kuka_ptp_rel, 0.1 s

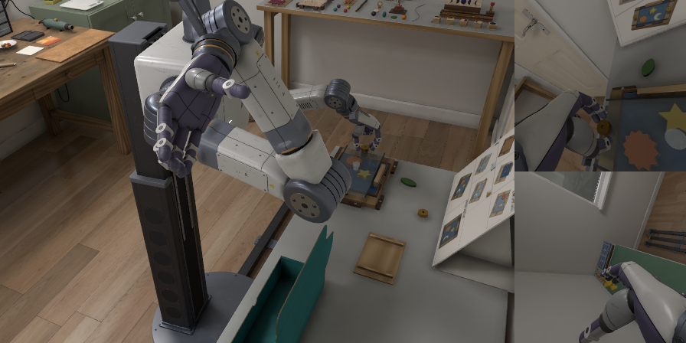R joints 79 13 14 131 108 107 -96, 300 -533 644, 66 -75 5, -62 -58 -53, 96, tips 15 -12 123, 21 106 124, 4 106 125, -13 107 122, -28 104 102. L joints -14 29 10 125 10 -82 36, 419 387 52, 0 0 -100, -88 -48 0, 30, tips 15 -24 124, 24 -70 125, 6 -69 125, -10 -40 66, -22 -39 59. Torso joints 719. Base. Camera 524 -985 940, -27 76 -59, 95 31 -3

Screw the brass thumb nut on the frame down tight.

R: PTP_REL {A1 0.06, A2 0.00, A3 -0.06, A4 0.05, A5 -0.05, A6 0.04, A7 -0.08}
L: PTP_REL {A1 1.79, A2 -2.07, A3 -0.87, A4 -0.63, A5 -4.52, A6 -3.46, A7 3.55}
L: GRIP(23.2)
L: SET_thumb({thumb_x 0.0, thumb_y -1.1, thumb_z 0.0})
L: SET_index({index_x 0.0, index_y 2.7, index_z 0.0})
L: SET_middle({middle_x 0.0, middle_y 2.2, middle_z 0.1})
